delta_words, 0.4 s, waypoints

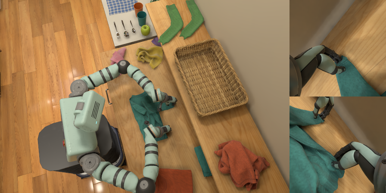R 82 1308 294, 0 100 0, 94 0 35, 8, tips 12 28 104, 17 49 106, 4 49 106. L 129 1316 480, 1 100 -1, -98 0 -22, 21, tips 13 -23 105, 18 -55 106, 4 -57 105. Base. Camera 2130, -3 93 38, 100 4 0

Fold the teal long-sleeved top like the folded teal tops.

R left 2 close 8t500507500i500490499m500490499 L left 6 down 3 near 1 tipaway 0 close 17t500492499i500511500m500508500
